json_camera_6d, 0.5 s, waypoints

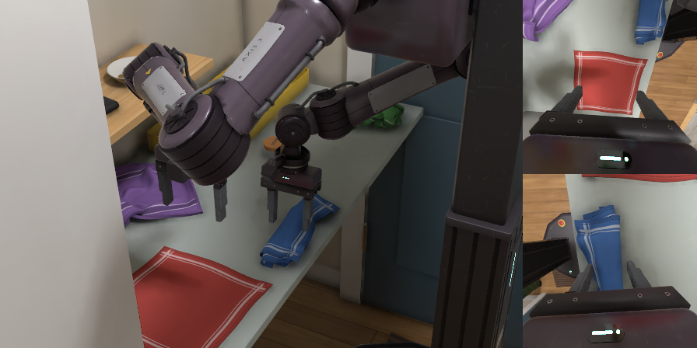R 57 92 1583, -2 89 46, -90 -21 38, 62. L -119 55 1392, 3 83 56, 88 24 -41, 100. Base. Camera 995, -3 -83 -55
{"right": {"position": [0.057, 0.092, 1.583], "rotation": [-0.431, 0.407, -0.805, -0.902, -0.212, 0.376], "gripper": 0.062}, "left": {"position": [-0.119, 0.055, 1.392], "rotation": [0.477, -0.501, 0.722, 0.878, 0.241, -0.413], "gripper": 0.100}, "base": [0.000, 0.000, 0.000]}

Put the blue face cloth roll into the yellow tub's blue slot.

{"right": {"position": [0.057, 0.101, 1.588], "rotation": [-0.432, 0.406, -0.805, -0.902, -0.213, 0.376], "gripper": 0.062}, "left": {"position": [-0.119, 0.055, 1.392], "rotation": [0.477, -0.501, 0.722, 0.878, 0.241, -0.413], "gripper": 0.100}, "base": [0.000, 0.000, 0.000]}
